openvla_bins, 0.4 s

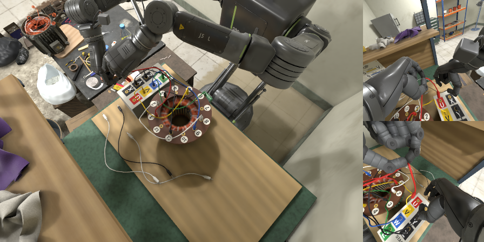R -224 -168 680, 52 32 79, -38 92 -13, 15, tips 17 26 106, 17 68 108, 6 43 74, -10 40 66, -22 39 59. L -197 -162 566, -35 18 92, 74 -56 39, 0, tips 18 -40 107, 19 -52 108, 6 -45 63, -10 -43 56, -22 -41 51. Base. Camera 832, -2 -37 -93

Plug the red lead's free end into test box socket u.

145 138 120 129 130 127 35 129 128 128 128 127 128 128 128 128 128 128 128 128 128 128 128 128 128 128 128 128 1 128 128 128 128 128 128 128 128 128 128 128 128 128 128 128 128 128 128
